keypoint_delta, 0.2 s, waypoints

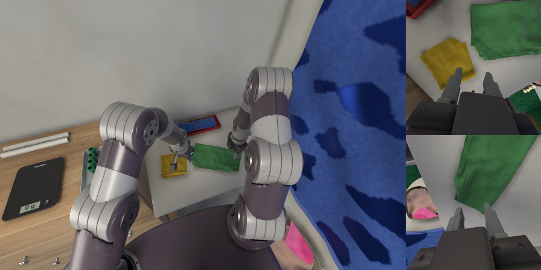R 154 711 445, 0 100 5, -38 -5 92, 41. L -83 700 412, 6 98 20, 90 3 -44, 43. Base. Head -20 52. Camera 825, 0 79 61, 100 0 0

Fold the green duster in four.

R502508494495499499507499503 L505511506503497511496501492 B500500500
